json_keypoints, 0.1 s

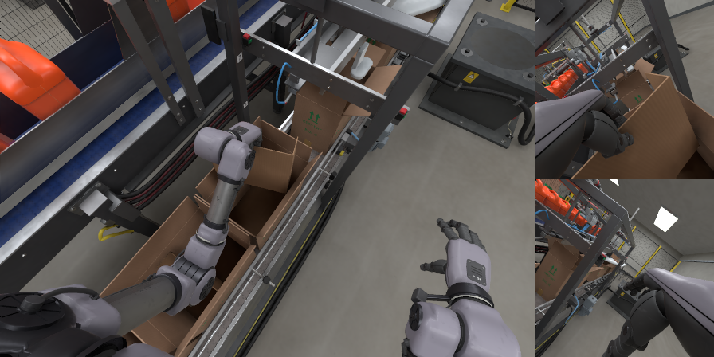R 461 -301 713, 43 0 -90, 90 0 43, 96, tips 15 -12 123, 26 105 124, 5 106 125, -16 106 122, -40 102 103. L 542 233 649, 11 -3 -99, -99 8 -11, 0, tips 16 -41 123, 21 -54 125, 5 -50 125, -11 -47 121, -28 -49 109. Base. Head 26 66. Camera 214 26 1289, 37 18 -91, 43 -90 0
{"right": {"points": [409.4, -301.5, 821.7, 408.3, -301.4, 688.5, 513.2, -301.4, 738.1], "thumb": [15.1, -12.1, 123.0], "index": [25.9, 105.5, 124.4], "middle": [5.0, 106.4, 125.3], "ring": [-16.1, 106.2, 121.7], "little": [-39.7, 102.1, 103.2]}, "left": {"points": [529.2, 236.3, 768.1, 532.5, 233.8, 647.7, 552.3, 232.2, 650.0], "thumb": [15.7, -40.9, 123.4], "index": [21.0, -54.1, 125.1], "middle": [5.0, -50.4, 125.1], "ring": [-10.7, -46.8, 121.4], "little": [-28.4, -48.7, 109.3]}, "base": [0.0, 0.0, 0.000], "head": [0.450, 1.151]}

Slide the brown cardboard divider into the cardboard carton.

{"right": {"points": [409.3, -301.4, 821.5, 408.2, -301.3, 688.2, 513.1, -301.3, 737.8], "thumb": [15.0, -12.0, 123.1], "index": [25.9, 105.4, 124.4], "middle": [5.0, 106.3, 125.3], "ring": [-16.1, 106.2, 121.8], "little": [-39.7, 102.0, 103.2]}, "left": {"points": [529.3, 235.8, 749.9, 532.2, 234.2, 629.6, 552.1, 232.8, 631.7], "thumb": [19.3, -74.5, 104.9], "index": [19.0, -30.6, 112.6], "middle": [5.0, -38.8, 118.3], "ring": [-9.9, -41.9, 118.9], "little": [-28.5, -49.4, 109.3]}, "base": [-0.2, 0.2, 0.000]}
